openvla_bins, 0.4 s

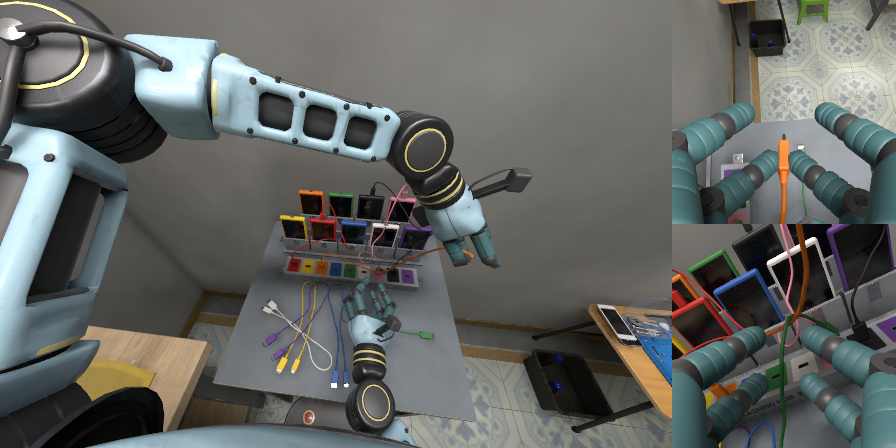R 79 154 530, 12 -64 76, 89 41 21, 22, tips 19 -19 131, 19 19 131, -19 19 131, -19 -19 131. L 228 41 365, 64 61 48, -20 73 -65, 38, tips 19 27 131, 19 -26 131, -19 -9 130, -19 9 130. Base. Camera 619, 0 -67 -75

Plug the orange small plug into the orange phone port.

129 119 137 128 128 128 49 128 128 128 128 128 128 128 128 128 128 128 128 128 128 128 128 128 128 86 128 128 128 128 128 128 128 128 128 128 128 128 128 128 128
